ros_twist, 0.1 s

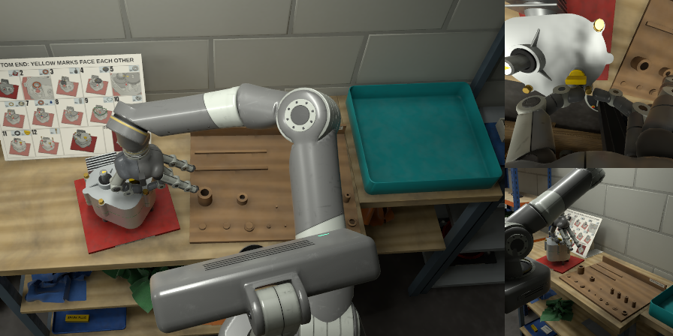R 553 293 168, 0 0 -100, 4 -100 0, 11, tips 0 -18 158, 30 124 158, 0 16 160, -30 120 161. Base. Camera -229 240 1441, 52 -15 -84, -21 -98 4

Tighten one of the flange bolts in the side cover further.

twist: {linear: {x: 0.000, y: 0.000, z: 0.000}, angular: {x: 0.00, y: 0.00, z: 1.82}}
gripper: {position: 0.011}
thumb: {thumb_x: 0.000, thumb_y: 0.000, thumb_z: 0.000}
index: {index_x: 0.000, index_y: 0.000, index_z: 0.000}
middle: {middle_x: 0.000, middle_y: 0.000, middle_z: 0.000}
ring: {ring_x: 0.000, ring_y: 0.014, ring_z: -0.012}
cmd_vel: {linear: {x: 0.000, y: 0.000}, angular: {z: 0.00}}
